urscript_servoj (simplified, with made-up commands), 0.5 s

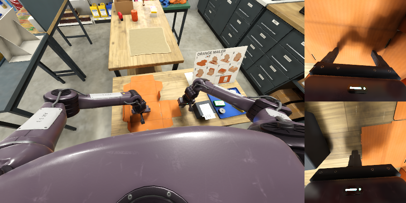R joints 31 52 -60 84 -64 -30 107, 409 -300 19, 1 0 -100, 2 100 0, 0. L joints 61 16 -109 83 -53 -36 151, 411 29 16, 22 0 -98, 2 100 0, 104. Torso joints 873. Base. Head -9 63. Camera 113 -9 765, 45 -7 -89, -15 -99 0
right: servoj([0.5407, 0.9030, -1.0396, 1.4718, -1.1201, -0.5182, 1.8644])
right: rq_move(255)
left: servoj([1.0690, 0.2825, -1.8986, 1.4551, -0.9259, -0.6202, 2.6308])
left: rq_move(14)
set_torso([0.873])
set_base([0.000, 0.000, 0.0000])
set_head([-0.1500, 1.0988])

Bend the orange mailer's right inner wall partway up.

right: servoj([0.5404, 0.8690, -1.0488, 1.4393, -1.1061, -0.5303, 1.8543])
left: servoj([1.0452, 0.2576, -1.9119, 1.4064, -0.8968, -0.6100, 2.6166])
set_torso([0.872])
set_base([0.000, 0.000, -0.0006])
